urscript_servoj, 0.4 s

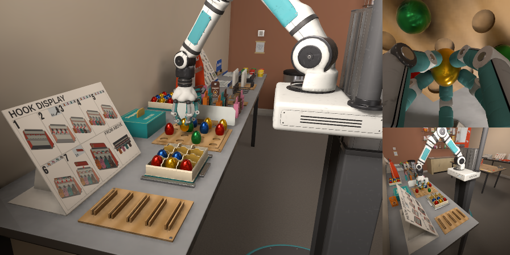R joints 18 34 112 0 33 -107, 524 -154 81, 0 0 -100, 2 100 0, 29, tips 0 -22 146, 19 -6 146, 13 18 146, -14 19 146, -23 -7 146. Torso joints 694. Base. Camera 170 1031 467, 25 -91 -32, -96 -27 1
servoj([0.3206, 0.6013, 1.9591, -0.0014, 0.5785, -1.8697])
rq_move(208)
set_thumb([0.000, -0.022, 0.146])
set_index([0.019, -0.006, 0.146])
set_middle([0.013, 0.018, 0.146])
set_ring([-0.014, 0.019, 0.146])
set_little([-0.023, -0.007, 0.146])
set_torso([0.694])
set_base([0.000, 0.000, 0.0000])

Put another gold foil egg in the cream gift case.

servoj([0.1984, 0.4265, 2.0966, -0.0017, 0.6176, -1.7473])
rq_move(232)
set_thumb([0.000, -0.013, 0.142])
set_index([0.008, -0.002, 0.141])
set_middle([0.005, 0.008, 0.140])
set_ring([-0.007, 0.009, 0.140])
set_little([-0.011, -0.003, 0.141])
